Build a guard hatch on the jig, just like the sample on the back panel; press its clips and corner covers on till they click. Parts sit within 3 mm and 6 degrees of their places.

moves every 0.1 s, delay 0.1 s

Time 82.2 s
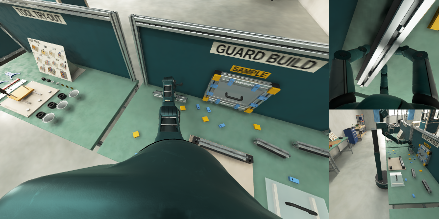C558 R509680395500600500475500403057t500456653i528516651m471517650e504613312

R498484495t500521494i490492496m509492497
R495478486i490491496m509492497
R493478480i491491496m509491496
R492482479i491490496m509490496
R497489493i491490496m508490496
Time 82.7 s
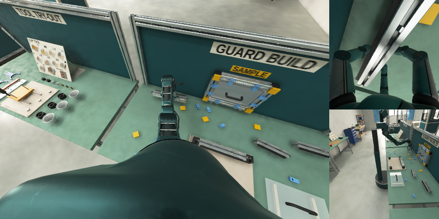C558 R507671388500600500475500403057t500456652i528516651m471517651e503622305

R505496516i492489496m508489496
R510499526i492488496m508489496
R507502518i493488496m507488496
R503503507i493487496m507488496
Ri493487496m506487496
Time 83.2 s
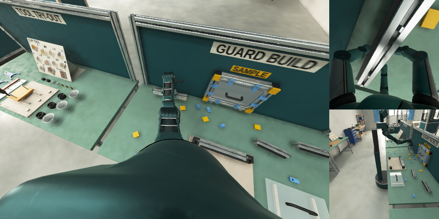C558 R509672395499600499475499403057t500456652i528516651m471517650e504614311

Ri494487496m506487496
Ri494487496m505487497
Ri495487496m505487497
R500497500i495486496m504487497
R500490500i496486497m504486497e500492500
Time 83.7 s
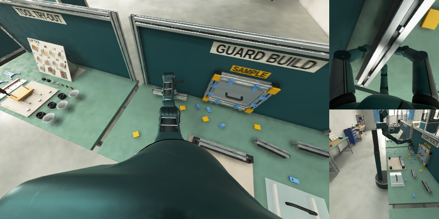C558 R509672395500600500475500403057t500456652i529516651m471517651e504614312

R500482499i496486497m504486497e500483500
R500474499i496486497m503486497e500478500
R500471499i497486497m503486497e500478500
R500473500i497486497m503486497e500478500
R500476500i497486497m503486497e500478500
